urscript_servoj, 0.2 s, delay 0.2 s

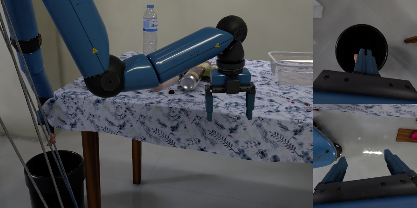R joints 10 15 98 3 -107 111, 531 -286 795, 10 3 -99, 86 -50 7, 94. L joints 65 14 26 -21 -14 -150, 231 581 460, 11 44 -89, 97 -24 0, 5. Torso joints 607. Camera -62 -963 1145, 45 82 -34, 88 -48 1
servoj([0.1778, 0.2591, 1.7038, 0.0480, -1.8714, 1.9309]) # right
rq_move(0) # right
servoj([1.1301, 0.2382, 0.4523, -0.3659, -0.2425, -2.6102]) # left
rq_move(242) # left
set_torso([0.607])

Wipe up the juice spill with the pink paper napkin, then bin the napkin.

servoj([0.1776, 0.2654, 1.7186, 0.0482, -1.8934, 1.9322]) # right
servoj([1.1299, 0.1876, 0.5702, -0.2898, -0.3052, -2.6884]) # left
rq_move(249) # left
set_torso([0.565])
